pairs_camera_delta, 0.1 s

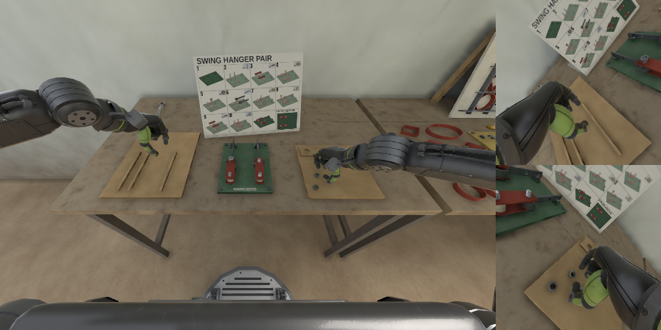R 246 28 554, 1 65 76, -26 -74 63, 16, tips 17 25 107, 17 69 108, 7 43 74, -10 40 66, -21 39 60. L -267 -57 503, 0 64 76, -26 74 -62, 22, tips 15 -21 124, 15 -72 125, 7 -44 74, -10 -40 66, -21 -39 59. Base. Head 0 50. Camera 462, 0 -64 -77

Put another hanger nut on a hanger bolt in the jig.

R: position x=+0 y=-1 z=-1 rotation rx=-0.1 ry=-1.9 rz=-2.3 grip=-1 thumb thumb_x=+0 thumb_y=+0 thumb_z=-1 index index_x=+0 index_y=+0 index_z=+0 middle middle_x=+0 middle_y=+0 middle_z=+0 ring ring_x=+0 ring_y=+0 ring_z=+0 little little_x=+0 little_y=+0 little_z=+0 | L: position x=+0 y=+0 z=+0 grip=-1 thumb thumb_x=+0 thumb_y=+0 thumb_z=+0 index index_x=+0 index_y=+0 index_z=+0 middle middle_x=+0 middle_y=+0 middle_z=+0 ring ring_x=+0 ring_y=+0 ring_z=+0 little little_x=+0 little_y=+0 little_z=+0 | base forward=+0 left=+0 turn_left=+0.0
